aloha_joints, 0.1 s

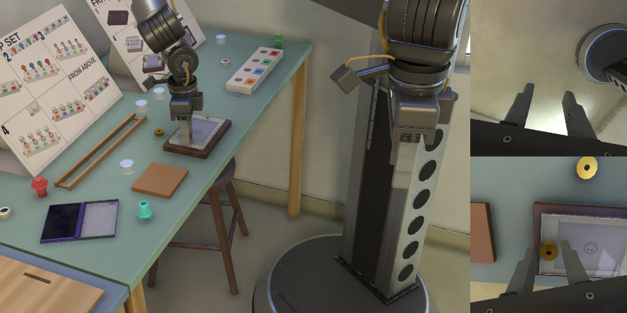R joints 77 31 -128 114 -52 -27 -156, 365 -241 46, 0 0 -100, -60 -80 0, 33. L joints -36 122 32 130 -66 14 109, 382 419 351, 0 0 -100, -68 -74 0, 40. Torso joints 834. Base. Camera 866 804 781, -43 -70 -57, -84 54 -3
[-0.633, 2.132, 0.553, 2.274, -1.161, 0.236, 1.899, 0.36, 1.345, 0.544, -2.226, 1.982, -0.907, -0.464, -2.721, 0.30, 0.834, 0.000, 0.000, 0.000]

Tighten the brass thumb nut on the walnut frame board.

[-0.633, 2.132, 0.552, 2.273, -1.161, 0.236, 1.898, 0.36, 1.345, 0.544, -2.225, 1.982, -0.907, -0.466, -2.719, 0.30, 0.834, 0.000, 0.000, 0.000]
